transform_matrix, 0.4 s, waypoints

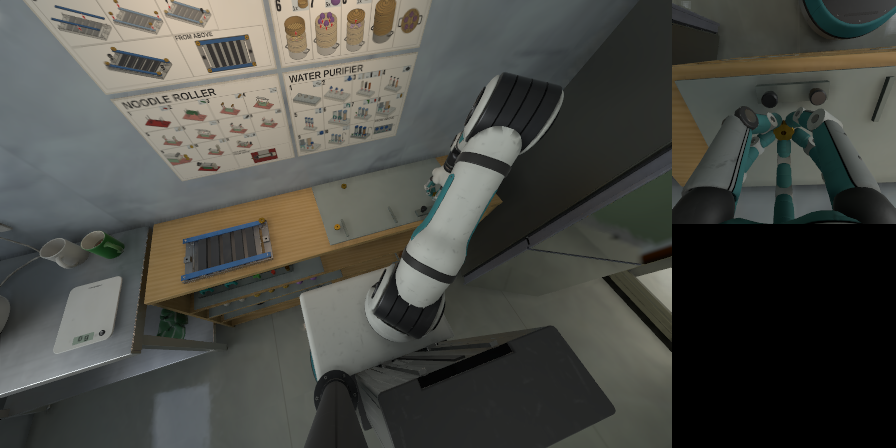R 441 -404 893, 0 -1 -100, 84 54 0, 20, tips 0 -18 146, 17 -6 147, 10 15 146, -10 14 146, -18 -5 147. Base. Camera 6 164 1631, 49 -15 -86, -30 -96 0
matrix: -0.535 0.845 0.002 0.441 0.845 0.535 -0.006 -0.404 -0.006 -0.002 -1.000 0.893; gripper: 0.020; thumb: 0.000 -0.018 0.146; index: 0.017 -0.006 0.147; middle: 0.010 0.015 0.146; ring: -0.010 0.014 0.146; little: -0.018 -0.005 0.147
base: 0.000 0.000 0.000

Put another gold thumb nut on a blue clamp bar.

matrix: -0.896 0.444 -0.003 0.435 0.444 0.896 0.002 -0.275 0.004 0.001 -1.000 0.895; gripper: 0.005; thumb: 0.000 -0.006 0.139; index: -0.001 0.001 0.136; middle: 0.000 0.000 0.137; ring: -0.001 0.000 0.137; little: 0.001 -0.001 0.136
